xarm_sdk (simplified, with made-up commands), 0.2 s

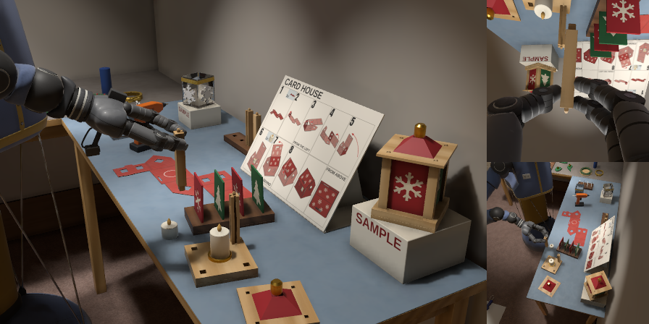R 772 -136 268, 65 60 -47, -67 74 2, 13, tips 0 -19 176, 15 17 178, -15 17 178. Base. Camera 1300 -1001 644, -37 84 -39, 92 40 -1
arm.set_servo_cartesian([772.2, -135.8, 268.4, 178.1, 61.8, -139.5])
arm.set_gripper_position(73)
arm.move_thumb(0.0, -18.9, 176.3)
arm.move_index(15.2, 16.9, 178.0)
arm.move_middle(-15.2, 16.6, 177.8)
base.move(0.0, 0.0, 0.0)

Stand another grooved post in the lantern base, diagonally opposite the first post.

arm.set_servo_cartesian([798.7, -172.5, 241.0, 178.4, 61.8, -140.0])
arm.set_gripper_position(1)
arm.move_thumb(0.0, -8.2, 172.9)
arm.move_index(15.2, 9.3, 175.3)
arm.move_middle(-15.2, 9.1, 175.2)
